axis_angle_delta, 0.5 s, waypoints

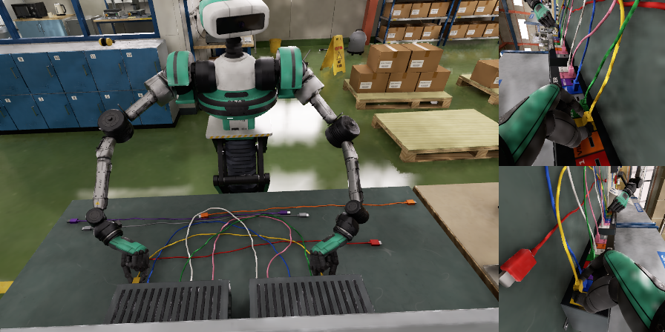R 606 -317 45, 71 8 -70, -9 100 2, 7, tips 14 32 124, 15 63 125, 7 45 62, -10 43 56, -22 42 51. L 633 245 47, 71 -3 -71, 1 100 -3, 6, tips 19 -32 124, 15 -62 126, 7 -45 63, -10 -43 56, -22 -42 51. Base. Camera 1079 38 795, -81 0 -59, 2 100 -3

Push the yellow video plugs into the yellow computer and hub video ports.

right position: 1.4 -0.1 -0.2; rotation: 0.49 -0.82 -0.30 1.6; gripper: 0.0; thumb: 0.3 1.6 -0.5; index: 0.2 -1.5 -0.5; middle: 0.0 0.0 0.0; ring: 0.0 0.1 0.0; little: 0.1 0.0 0.1
left position: -0.1 0.0 0.0; rotation: -0.79 0.04 0.61 0.1; gripper: 0.0; thumb: 0.5 -1.7 -0.6; index: 0.3 1.7 -0.6; middle: 0.0 0.0 0.0; ring: 0.0 0.0 0.0; little: 0.1 0.0 0.0
base: 0.0 0.0 0.0
